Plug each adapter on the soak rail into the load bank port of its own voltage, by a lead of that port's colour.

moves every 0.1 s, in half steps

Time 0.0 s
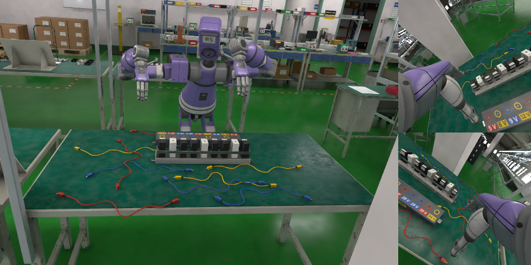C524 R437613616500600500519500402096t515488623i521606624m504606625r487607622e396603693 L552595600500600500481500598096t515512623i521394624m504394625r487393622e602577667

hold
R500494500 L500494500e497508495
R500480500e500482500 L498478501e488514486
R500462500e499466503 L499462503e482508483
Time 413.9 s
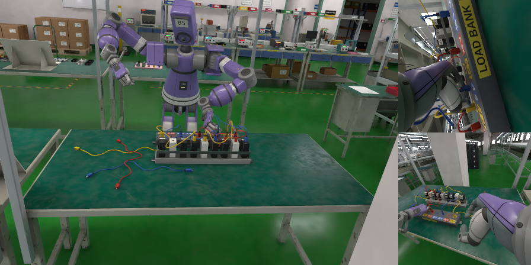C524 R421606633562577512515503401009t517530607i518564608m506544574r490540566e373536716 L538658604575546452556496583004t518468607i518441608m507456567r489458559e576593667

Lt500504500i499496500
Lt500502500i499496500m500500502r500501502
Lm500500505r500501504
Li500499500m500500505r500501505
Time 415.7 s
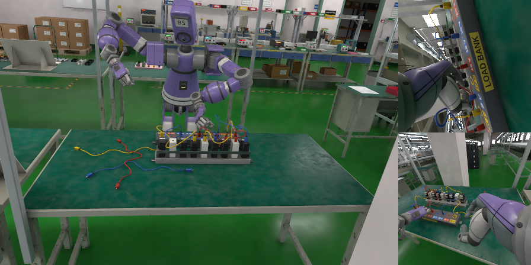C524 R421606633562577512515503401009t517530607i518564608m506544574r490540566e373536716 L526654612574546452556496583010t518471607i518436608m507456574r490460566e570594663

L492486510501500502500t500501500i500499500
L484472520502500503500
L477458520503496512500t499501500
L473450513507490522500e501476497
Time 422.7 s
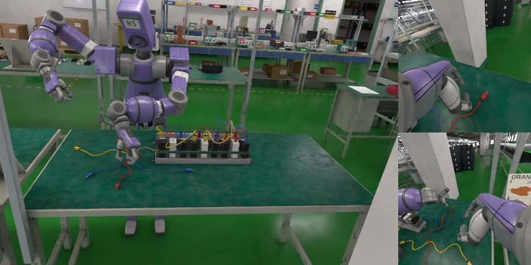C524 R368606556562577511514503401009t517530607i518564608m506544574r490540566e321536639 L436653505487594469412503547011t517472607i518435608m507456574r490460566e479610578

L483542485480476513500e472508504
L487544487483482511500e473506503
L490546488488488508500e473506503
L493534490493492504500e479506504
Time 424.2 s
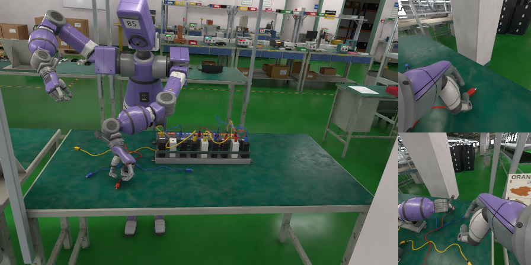C524 R368606556562577511514503401009t517530607i518564608m506544574r490540566e321536639 L432668497484588455405500532011t517472607i518435608m507456574r490460566e466612580

L492536481
L498526489
L499516496
hold
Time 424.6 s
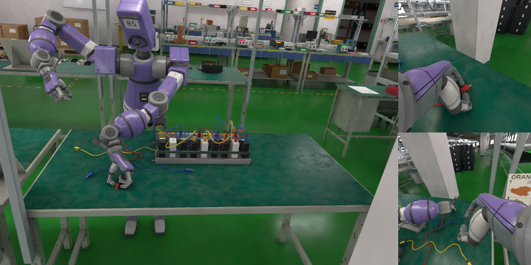C524 R368606556562577511514503401009t517530607i518564608m506544574r490540566e321536639 L431673494484587454405500532011t517472606i518435608m507456574r490460566e458613583

hold
Lt500497500i500503500
Lt500495500i500505500
hold
Li501505500
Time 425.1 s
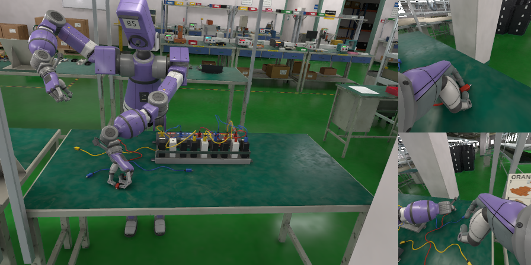C524 R368606556562577511514503401009t517530607i518564608m506544574r490540566e321536639 L431673494484587454405500532005t518468606i518439608m507456574r490460566e458613583

Lt500498500i501505500
Li501505500
Lt500496497i501505497m500500499r501500499
Lt501489493i502511492m500500497r501500497
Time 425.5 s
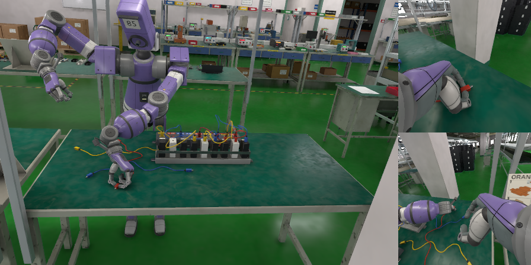C524 R368606556562577511514503401009t517530607i518564608m506544574r490540566e321536639 L431673494484587454405500532003t518467606i519442608m507456574r490460566e458613583

Lt502486492i503513491
Lt501491495i501509494m500500497r500500497
Lt501495497i501506496m500500497r500500497
Lm500500497
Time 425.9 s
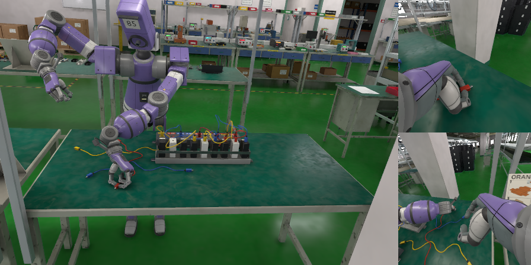C524 R368606556562577511514503401009t517530607i518564608m506544574r490540566e321536639 L431674494484587454405500532002t518466605i518442607m507456570r490460562e458613583

Lm500500497r500500497
Lm500500497r500500497
L500502500
Lt500495498m500500497r500499497
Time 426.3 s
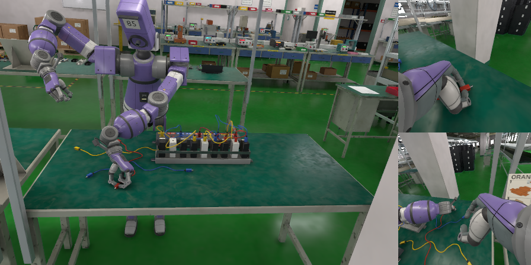C524 R368606556562577511514503401009t517530607i518564608m506544574r490540566e321536639 L431674494484587454405500532002t518466605i518442607m507456566r490460559e458613583

hold
Lt500493497i502508496m500500497
Lt500491495i502510494m500499498r499499499
L500498500t501488494i503512493
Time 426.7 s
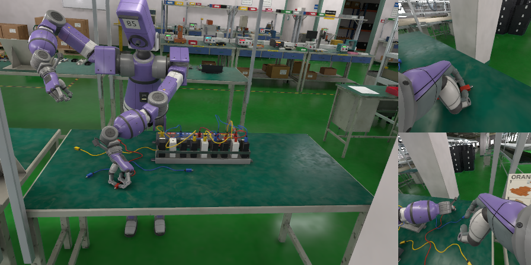C524 R368606556562577511514503401009t517530607i518564608m506544574r490540566e321536639 L431674494484587454405500532002t518465605i519442607m507456563r490458556e458613583

L499484503501502497500t501490495i502511494r500498499
L498464504499506496500t501492496i500510494
L498448508500512488500t502496498i496506496m500499499
L495440515501516483500
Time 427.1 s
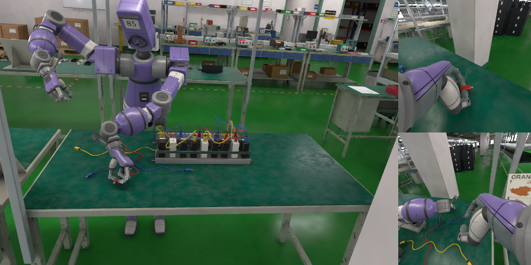C524 R368606556562577511514503401009t517530607i518564608m506544574r490540566e321536639 L431667496486588455407504537002t518465605i520442607m507455563r490456555e464612581

L493440519498520479500t501494497i500507496e539476484
L491442523498524475500t501492496i501509495e538472485
L492448524500524474500t501490495i502511494m500501501e530474487
L492448524500526474500t501488493i502512492
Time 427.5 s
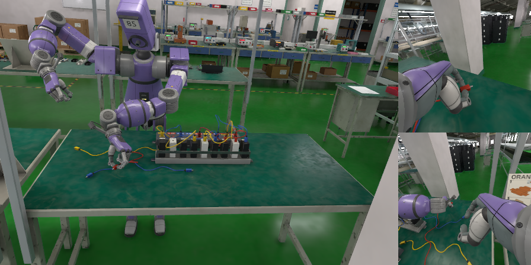C524 R368606556562577511514503401009t517530607i518564608m506544574r490540566e321536639 L429654500494589455417521552002t519465606i519442607m507454562r490456555e472606577

L492452524500524474500t501487492i502514491
L490454525500524474500t501491495i498510493
L489456524501524476500
L490454525500526474500t502495498i500507496m500499499
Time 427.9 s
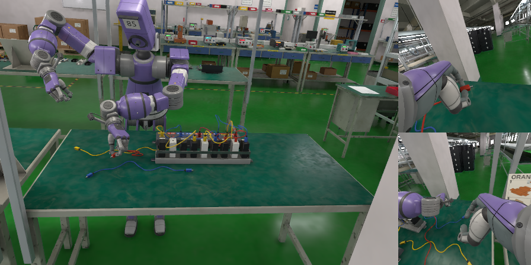C524 R368606556562577511514503401009t517530607i518564608m506544574r490540566e321536639 L427644506503589455434536566002t519465606i518442607m507455563r490456555e477600576

L491456527500524474500t501495497i501506496e517462493
L491458527500524474500e516460495
L491458527500524474500e517464496
L491458530500524474500t500493497i501509496m500501501e514462496
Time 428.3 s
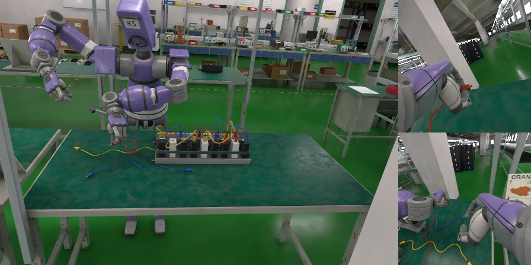C524 R368606556562577511514503401009t517530607i518564608m506544574r490540566e321536639 L426634512513587453456548576003t519466605i518442607m507454562r490456555e481592574

L491458530500524474500
L491456530500524474500
L489456531501526476500
L490458533501526476500
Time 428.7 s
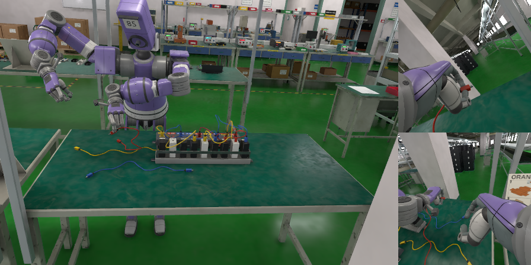C524 R368606556562577511514503401009t517530607i518564608m506544574r490540566e321536639 L424624519520584449481554582002t519466606i518443608m507455563r490456555e484584574

L490456533498524475500e511452502
L489454534500524474500
L488456537500524474500
L488456537500524474500
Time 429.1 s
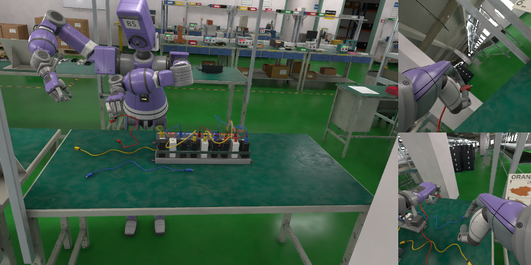C524 R368606556562577511514503401009t517530607i518564608m506544574r490540566e321536639 L422614526526579444507556582002t519466606i518443608m507455563r490456555e486574575

L490456535498524475500
Re498500501 L491458534500522478500e507454510
L493464529500518481500e507456510
L494474523500514486500
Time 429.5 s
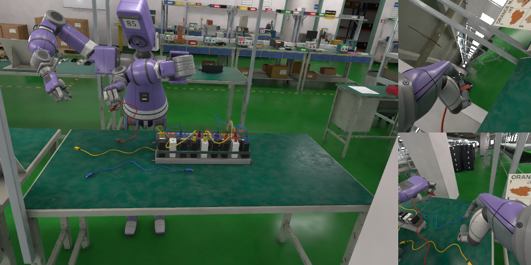C524 R368606556562577511514503401009t517530607i518564608m506544574r490540566e321536639 L420605533529573439530554579002t519466606i518443608m507455563r490456555e487564577

L495482518501510490500
L498488511501506494500
L498494504501502497500
hold
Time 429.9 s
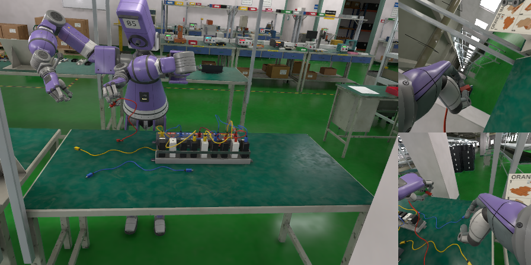C524 R368606556562577511514503401009t517530607i518564608m506544574r490540566e321536639 L420602536530572437537552577002t519466606i518443608m507455563r490456555e488561577

hold
hold
hold
B495502500
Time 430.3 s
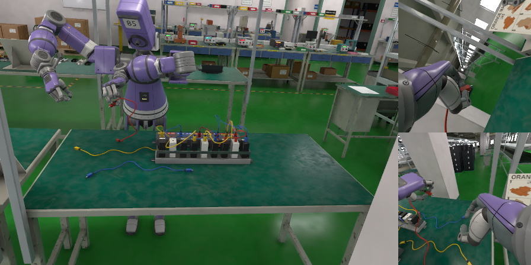C524 R368606556562577511514503401009t517530607i518564608m506544574r490540566e321536639 L419602536530572437537552577002t519466606i518443608m507455563r490456555e488561577

B486505500
B475508500
B465511501
B457514501
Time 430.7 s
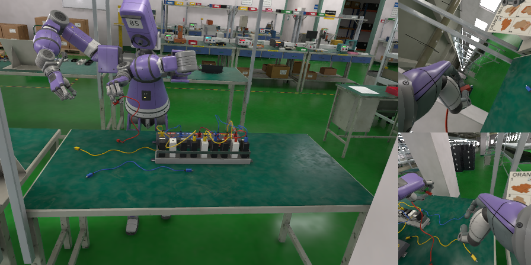C524 R370606565562577512514504401009t517530607i518564608m506544574r490540566e323536649 L422602546530572437537551577002t519466606i518443608m507455563r490456555e490561588

B449517501
B443519501
B441520501
B439520501
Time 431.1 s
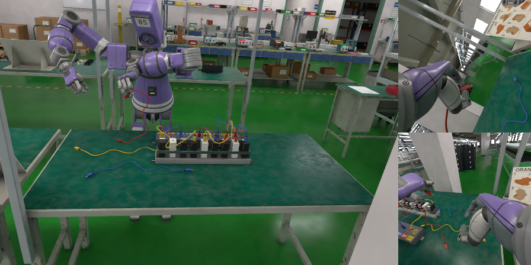C524 R376606591562577512514503401009t517530607i518564608m506544574r490540566e328536673 L428602571530572437537552577002t519466606i518443608m507455563r490456555e495561613

B439520501
B443519501
B447518501
B454515501
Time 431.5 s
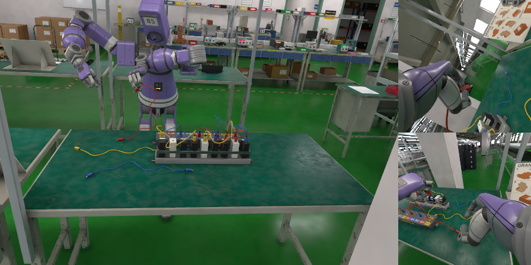C524 R382606617562577512515503401009t517530607i518564608m506544574r490540566e334536700 L434602598531572437537552577002t519466606i518443608m507455563r490456555e501561639

B463512501
B472509500
L499502496 B483506500
hold
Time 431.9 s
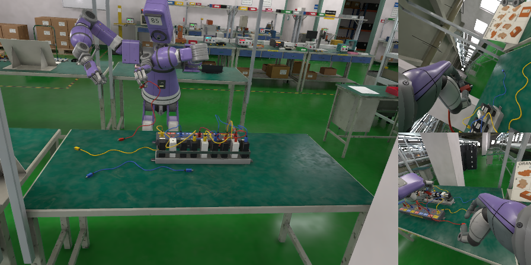C524 R385606631562577512515503401009t517530607i518564608m506544574r490540566e337536713 L437602612531572437537552577002t519466606i518443608m507455563r490456555e504561653

hold
hold
hold
hold
